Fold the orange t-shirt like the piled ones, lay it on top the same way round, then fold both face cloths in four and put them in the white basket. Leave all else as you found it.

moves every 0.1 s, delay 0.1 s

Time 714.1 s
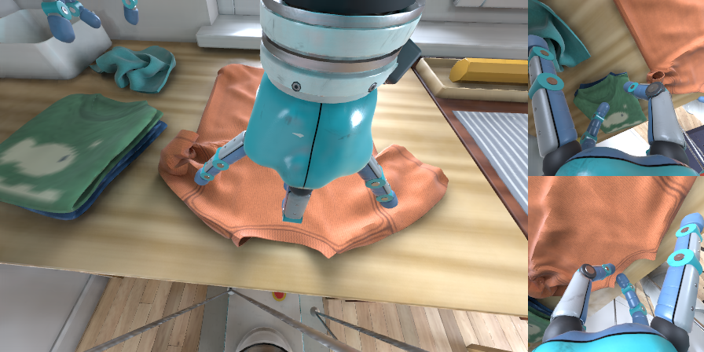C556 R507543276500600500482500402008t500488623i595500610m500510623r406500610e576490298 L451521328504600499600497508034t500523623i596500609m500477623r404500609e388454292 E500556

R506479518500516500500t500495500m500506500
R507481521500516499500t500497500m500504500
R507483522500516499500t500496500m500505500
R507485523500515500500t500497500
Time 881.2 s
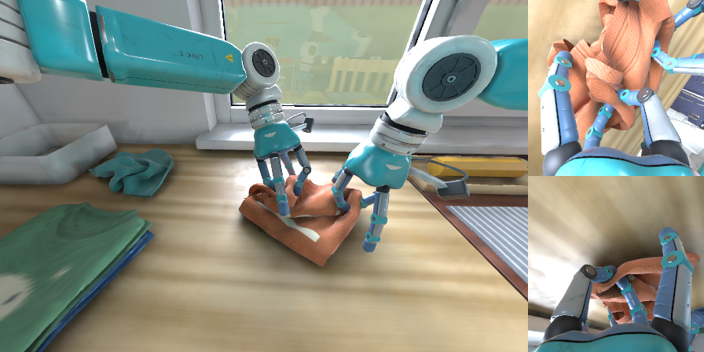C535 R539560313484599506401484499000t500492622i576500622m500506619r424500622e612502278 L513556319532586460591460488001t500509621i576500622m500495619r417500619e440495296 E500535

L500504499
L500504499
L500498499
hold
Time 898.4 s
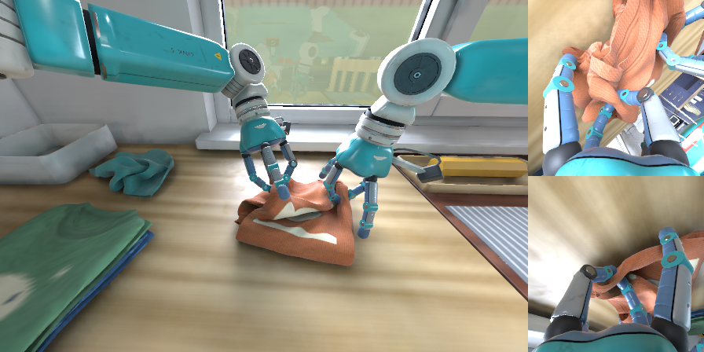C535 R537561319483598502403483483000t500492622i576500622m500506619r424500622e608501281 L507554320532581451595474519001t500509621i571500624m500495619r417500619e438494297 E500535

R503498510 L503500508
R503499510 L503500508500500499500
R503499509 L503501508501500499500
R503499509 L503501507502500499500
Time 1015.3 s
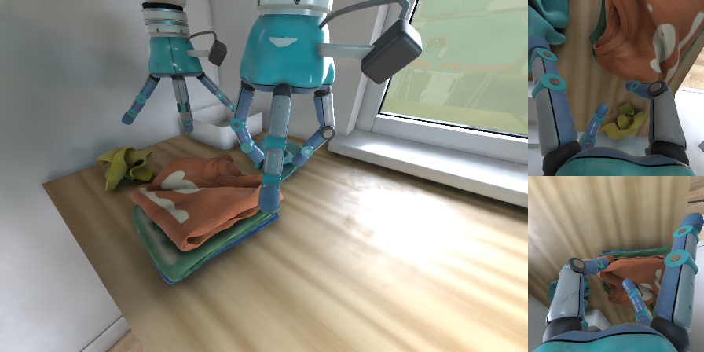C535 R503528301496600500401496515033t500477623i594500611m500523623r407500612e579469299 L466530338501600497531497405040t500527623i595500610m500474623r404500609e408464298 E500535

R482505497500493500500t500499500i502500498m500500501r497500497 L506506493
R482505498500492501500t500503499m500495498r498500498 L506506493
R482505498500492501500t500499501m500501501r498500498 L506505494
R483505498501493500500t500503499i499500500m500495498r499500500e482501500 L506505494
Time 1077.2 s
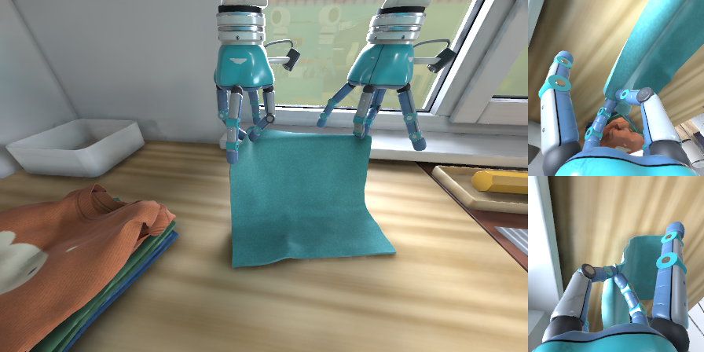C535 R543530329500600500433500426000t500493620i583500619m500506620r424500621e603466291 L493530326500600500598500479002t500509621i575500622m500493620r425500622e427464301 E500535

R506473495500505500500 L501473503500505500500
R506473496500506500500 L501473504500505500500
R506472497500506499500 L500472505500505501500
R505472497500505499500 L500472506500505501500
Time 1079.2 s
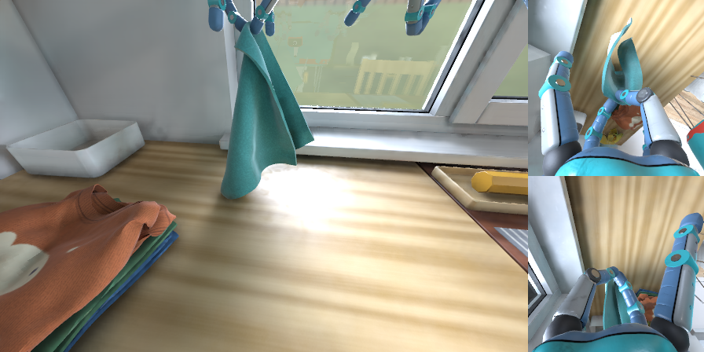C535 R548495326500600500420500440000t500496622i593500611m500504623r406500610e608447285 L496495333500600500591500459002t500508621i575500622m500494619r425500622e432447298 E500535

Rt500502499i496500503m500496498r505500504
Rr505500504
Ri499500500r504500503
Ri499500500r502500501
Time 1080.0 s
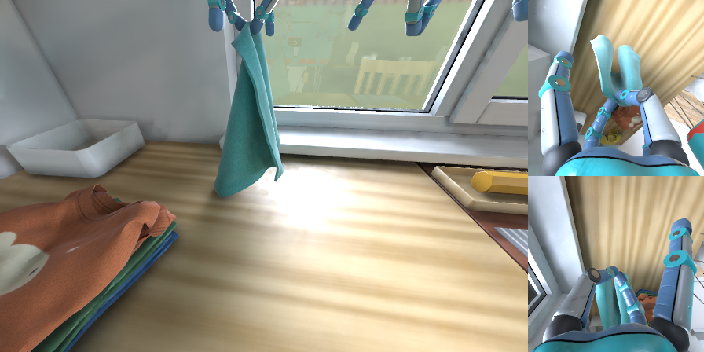C535 R548495326500600500420500440000t500495623i587500616m500505623r414500616e608447285 L496495333500600500591500459002t500508621i575500622m500494619r425500622e432447298 E500535

Ri501500499
Ri500500499
hold
hold
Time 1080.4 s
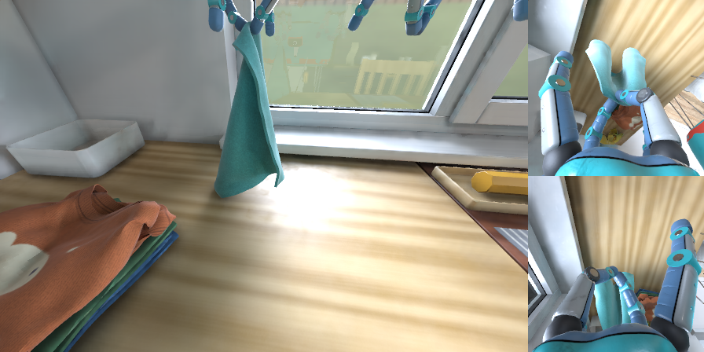C535 R548495326500600500420500440000t500495622i586500616m500505622r414500616e608447285 L496495333500600500591500459002t500508621i575500622m500494619r425500622e432447298 E500535

hold
hold
hold
hold
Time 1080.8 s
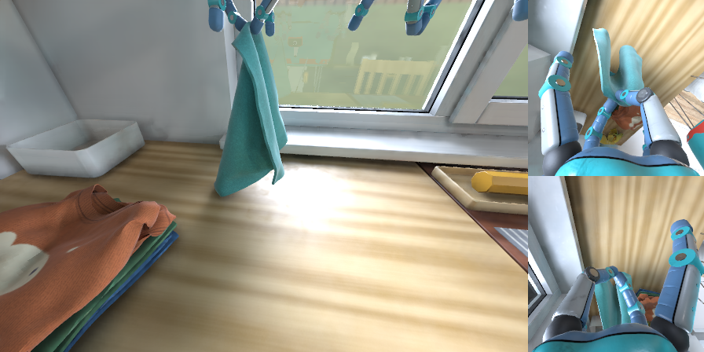C535 R548495326500600500420500440000t500495622i586500615m500505622r414500616e608447285 L496495333500600500591500459002t500508621i575500622m500494619r425500622e432447298 E500535

hold
hold
hold
Rm500497498
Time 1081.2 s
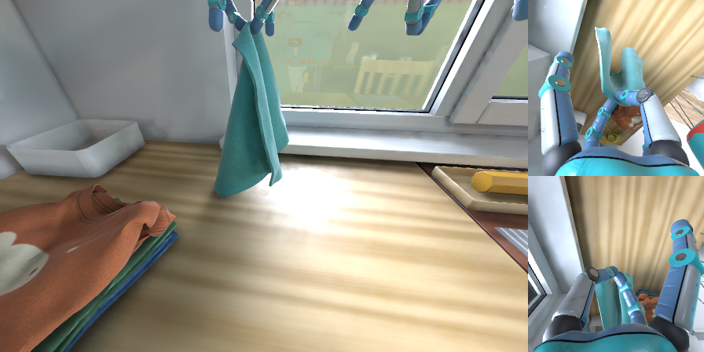C535 R548495326500600500420500440000t500495622i586500615m500505622r414500616e608447285 L496495333500600500591500459002t500508621i575500622m500494619r425500622e432447298 E500535

hold
hold
hold
hold
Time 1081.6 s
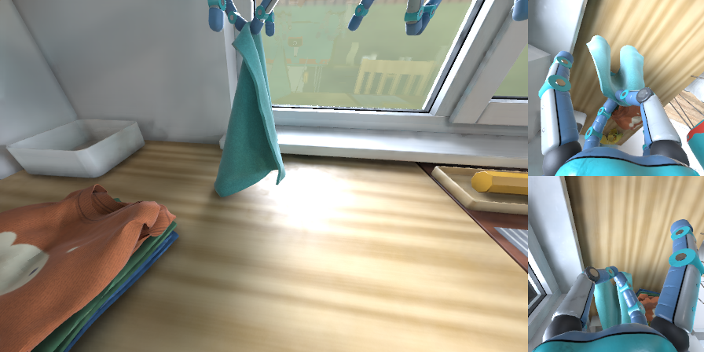C535 R548495326500600500420500440000t500495622i586500615m500505622r414500616e608447285 L496495333500600500591500459002t500508621i575500622m500494619r425500622e432447298 E500535

hold
hold
hold
hold
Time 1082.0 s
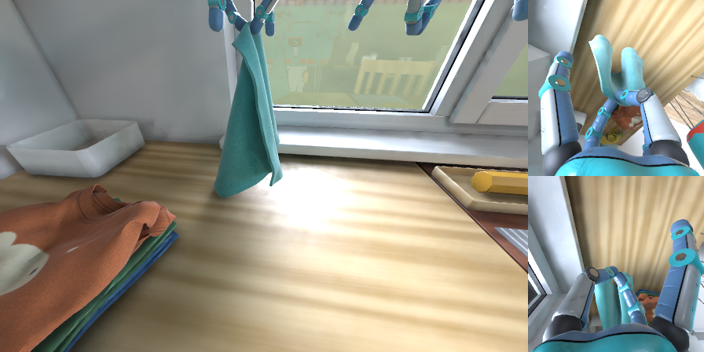C535 R548495326500600500420500440000t500495622i586500615m500505622r414500616e608447285 L496495333500600500591500459002t500508621i575500622m500494619r425500622e432447298 E500535

hold
hold
hold
hold
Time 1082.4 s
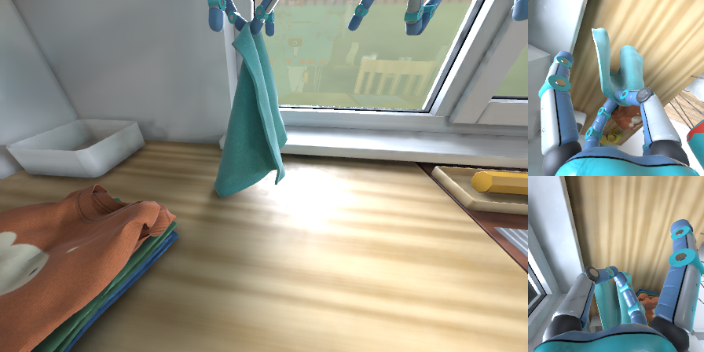C535 R548495326500600500420500440000t500495622i586500615m500505622r414500616e608447285 L496495333500600500591500459002t500508621i575500622m500494619r425500622e432447298 E500535

hold
hold
hold
hold
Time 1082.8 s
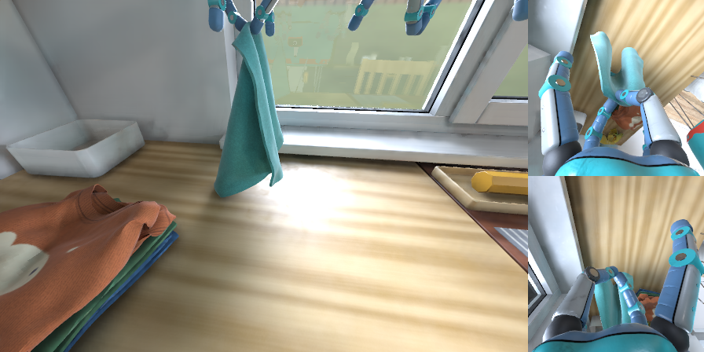C535 R548495326500600500420500440000t500495622i586500615m500505622r414500616e608447285 L496495333500600500591500459002t500508621i575500622m500494619r425500622e432447298 E500535

hold
hold
hold
hold
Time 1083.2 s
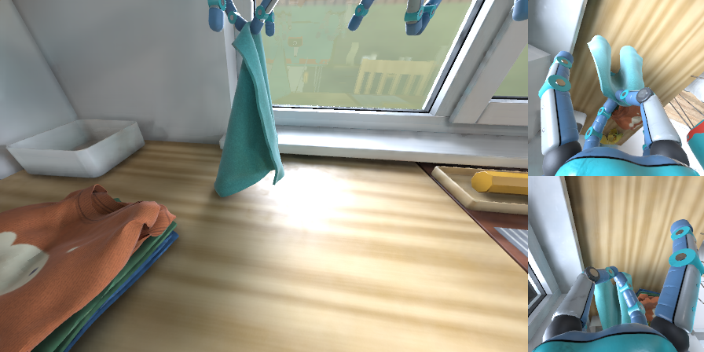C535 R548495326500600500420500440000t500495622i586500615m500505622r414500616e608447285 L496495333500600500591500459002t500508621i575500622m500494619r425500622e432447298 E500535

hold
hold
hold
hold
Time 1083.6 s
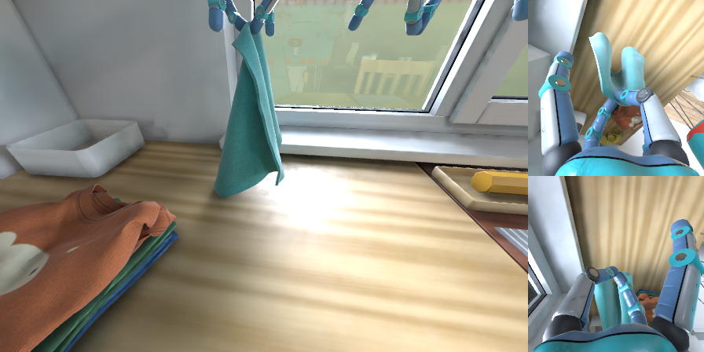C535 R548495326500600500420500440000t500495622i586500615m500505622r414500616e608447285 L496495333500600500591500459002t500508621i575500622m500494619r425500622e432447298 E500535

hold
hold
hold
hold
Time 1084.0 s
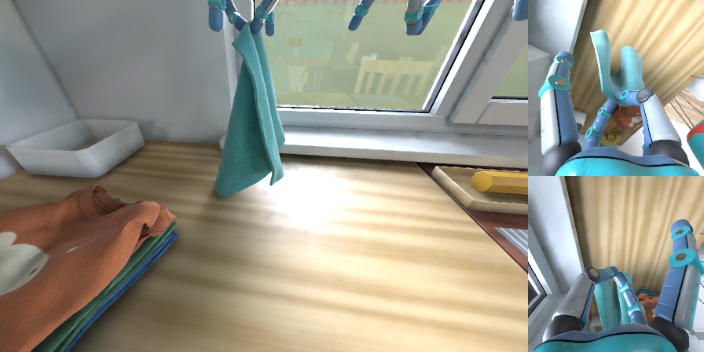C535 R548495326500600500420500440000t500495622i586500615m500505622r414500616e608447285 L496495333500600500591500459002t500508621i575500622m500494619r425500622e432447298 E500535

hold
hold
hold
hold
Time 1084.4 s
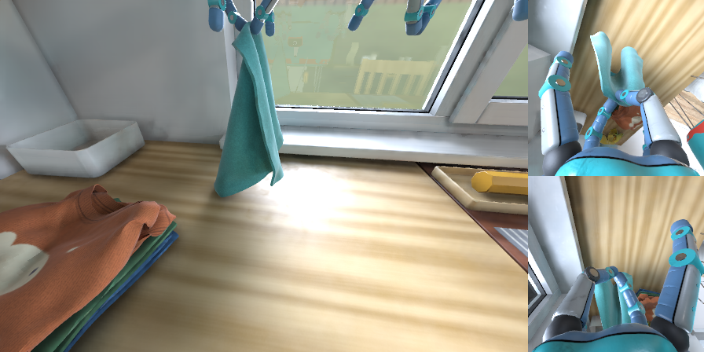C535 R548495326500600500420500440000t500495622i586500615m500505622r414500616e608447285 L496495333500600500591500459002t500508621i575500622m500494619r425500622e432447298 E500535

hold
hold
hold
hold
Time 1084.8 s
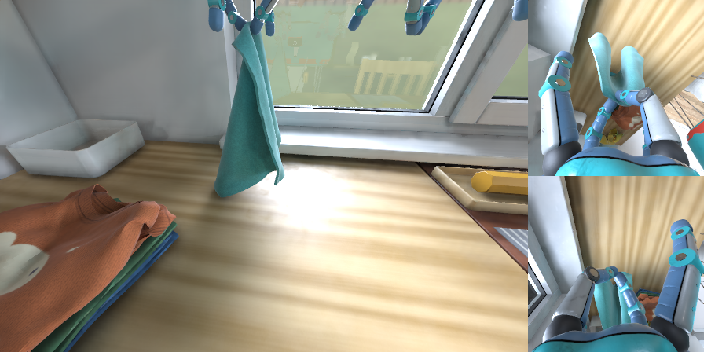C535 R548495326500600500420500440000t500495622i586500615m500505622r414500616e608447285 L496495333500600500591500459002t500508621i575500622m500494619r425500622e432447298 E500535

hold
hold
hold
hold
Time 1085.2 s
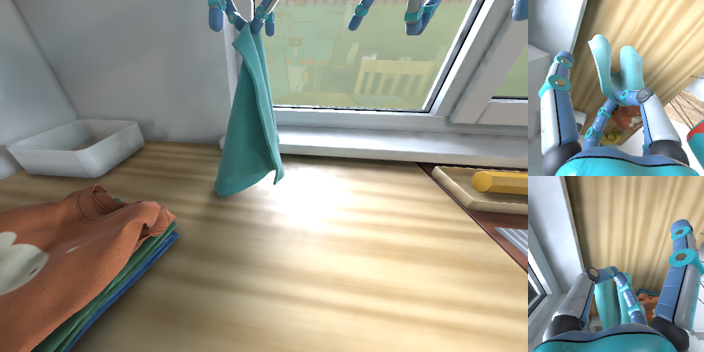C535 R548495326500600500420500440000t500495622i586500615m500505622r414500616e608447285 L496495333500600500591500459002t500508621i575500622m500494619r425500622e432447298 E500535

hold
hold
hold
hold
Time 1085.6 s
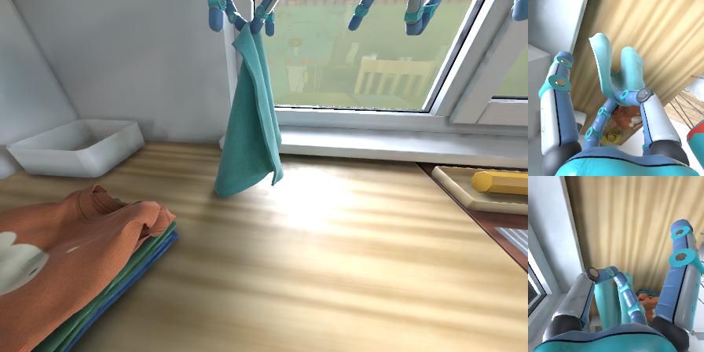C535 R548495326500600500420500440000t500495622i586500615m500505622r414500616e608447285 L496495333500600500591500459002t500508621i575500622m500494619r425500622e432447298 E500535

hold
hold
hold
hold
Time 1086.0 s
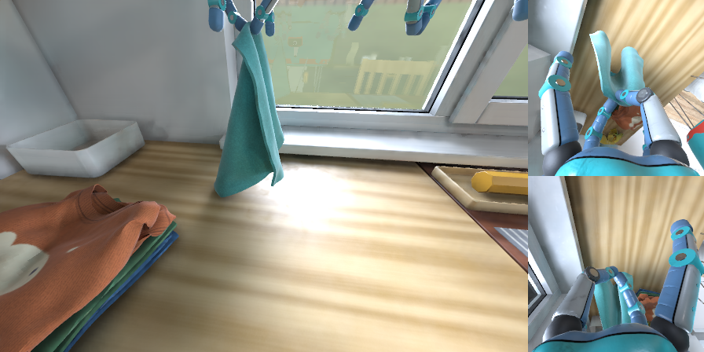C535 R548495326500600500420500440000t500495622i586500615m500505622r414500616e608447285 L496495333500600500591500459002t500508621i575500622m500494619r425500622e432447298 E500535

hold
hold
hold
hold
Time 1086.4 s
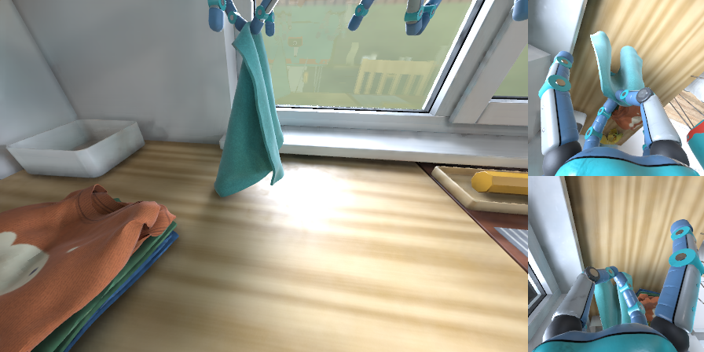C535 R548495326500600500420500440000t500495622i586500615m500505622r414500616e608447285 L496495333500600500591500459002t500508621i575500622m500494619r425500622e432447298 E500535

hold
hold
hold
Rm500496498
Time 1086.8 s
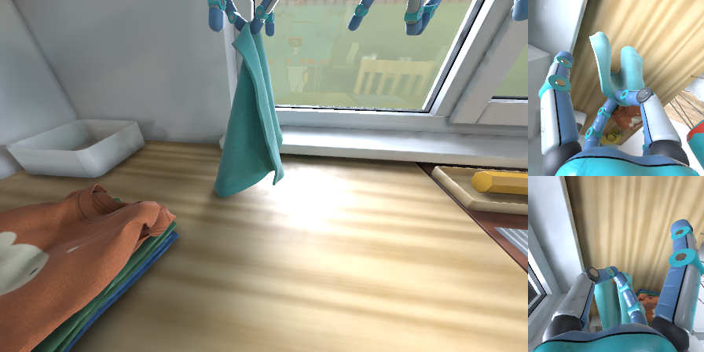C535 R548495326500600500420500440000t500495622i586500615m500505622r414500616e608447285 L496495333500600500591500459002t500508621i575500622m500494619r425500622e432447298 E500535

hold
hold
hold
hold
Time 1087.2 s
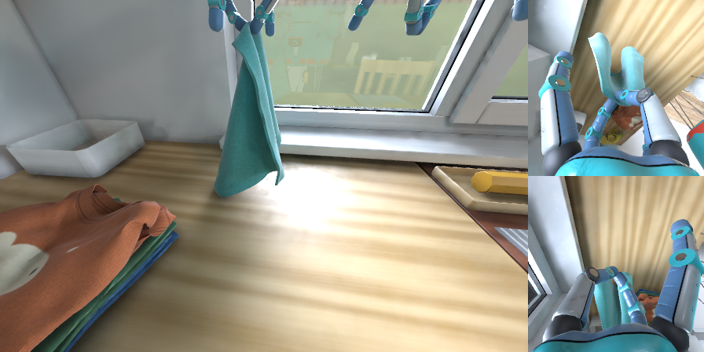C535 R548495326500600500420500440000t500495622i586500615m500505622r414500616e608447285 L496495333500600500591500459002t500508621i575500622m500494619r425500622e432447298 E500535

hold
hold
hold
hold
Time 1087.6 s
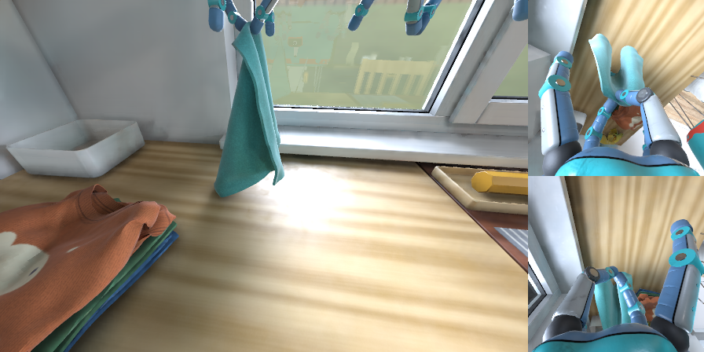C535 R548495326500600500420500440000t500495622i586500615m500505622r414500616e608447285 L496495333500600500591500459002t500508621i575500622m500494619r425500622e432447298 E500535

hold
hold
hold
hold
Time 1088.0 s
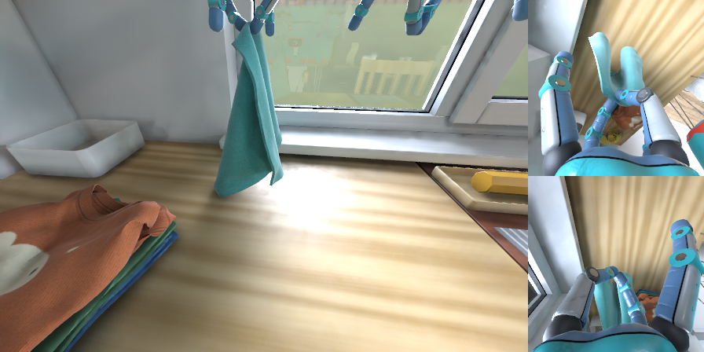C535 R548495326500600500420500440000t500495622i586500615m500505622r414500616e608447285 L496495333500600500591500459002t500508621i575500622m500494619r425500622e432447298 E500535

hold
hold
hold
hold
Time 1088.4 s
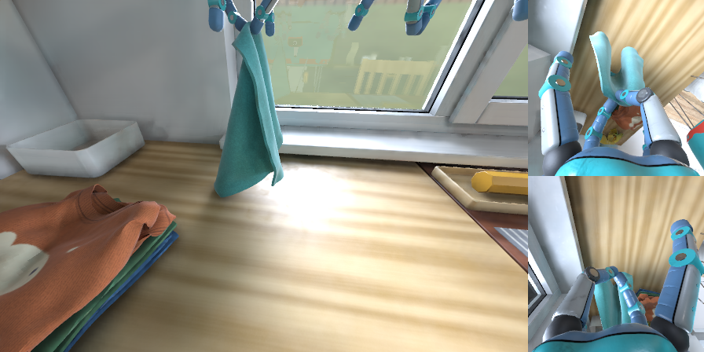C535 R548495326500600500420500440000t500495622i586500615m500505622r414500616e608447285 L496495333500600500591500459002t500508621i575500622m500494619r425500622e432447298 E500535

hold
R500499499501499502500 L500496498500498500500
R500500499501497503500 L500494498500496500500
R501502499502495505500t500500499i503500499m500498499r497500499 L501492497500493500500
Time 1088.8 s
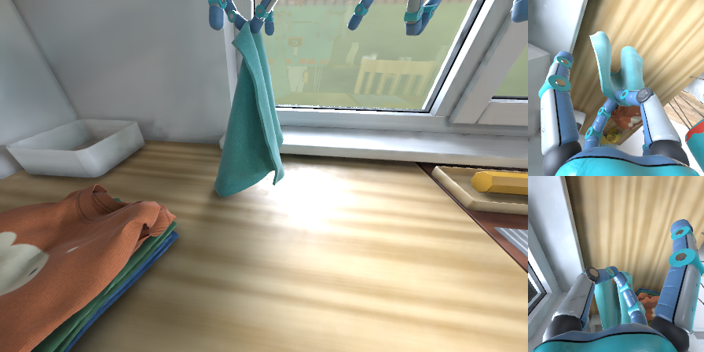C535 R548495326499600501421499439000t500495622i586500615m500505622r414500616e608448285 L496494333500600500592500460002t500508621i575500622m500494619r425500622e432447298 E500535

R501504500503494507500t500496500i507500496m500504500r494500496 L501491496500491500500
R501505500503493508500t500493501i506500496m500508501r491500493 L500489496500490500500
R501506500503492510500t500493501i506500495r495500496 L500487496500489500500
R501506499503492510500t500494500m500507501r497500498 L501487495500488500500
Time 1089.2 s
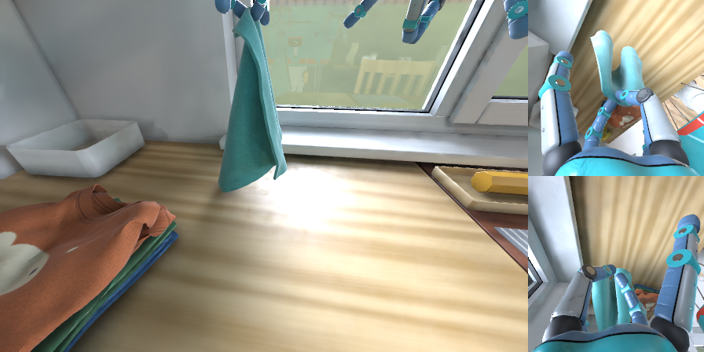C535 R548497327488599504427494432006t500490623i592500612m500509622r408500613e613450283 L496490332500600500596500473002t500508621i575500622m500494619r425500622e432445298 E500535

R502506499504492510500t500495500m500506500r497500497 L501487495500487500500
R501507499504491510500m500504500r497500497 L501488495500487500500
R501507500503491510500t500496500m500505500 L500489496501487500500
R501508500503492510500t500498500m500503500 L500489496501487500500
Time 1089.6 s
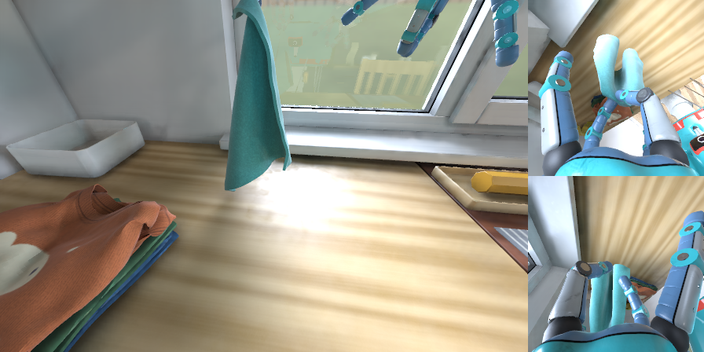C535 R548501327473596507438488422018t500484623i596500609m500516623r405500609e619456279 L496486330500600500600500492002t500508621i575500622m500494619r425500622e433442297 E500535

R500508499504492510500t500496500m500504500 L501490495500488500500
R501508499504492510500 L501490495500488500500
R501507499503492510500t500496500m500504500 L500491495500487500500
R501508499504492510500 L500492496500487500500
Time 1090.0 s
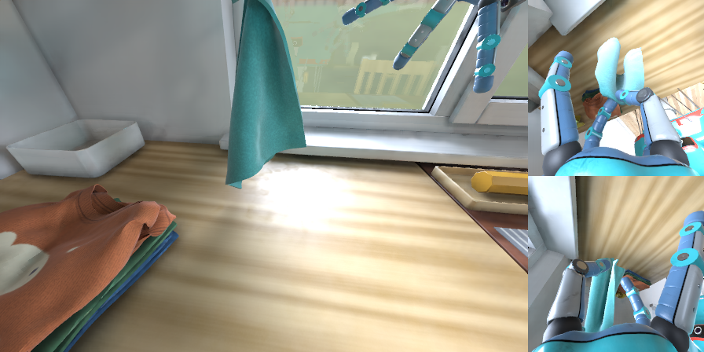C535 R548505327458590508450484415026t500480623i596500609m500520623r404500608e624461275 L496482328500600500599500511002t500508621i575500622m500494619r425500622e433439296 E500535

R500509499504493510500t500497500m500503500 L500492496500487501500
R499510499505495510500 L501492495500487501500
R499509499505496509500t500498500m500503500 L501493495500487500500
R498509498505496509500e508509491 L500493495500487500500
